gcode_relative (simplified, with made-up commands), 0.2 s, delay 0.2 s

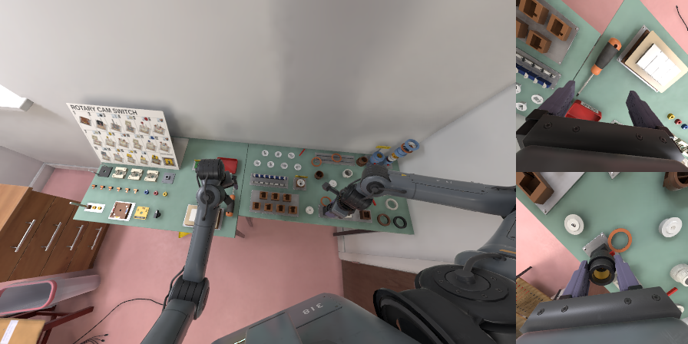R 241 -370 68, 0 0 -100, 61 -79 0, 46. L 461 46 126, 0 0 -100, 0 100 0, 94. Base. Camera 215 -19 820, 37 -13 -92, -33 -94 0

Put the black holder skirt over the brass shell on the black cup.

T1 G91 G1 X-0.1 Y0.0 Z0.0 A0.3 B-0.6 C-22.8 S36.1
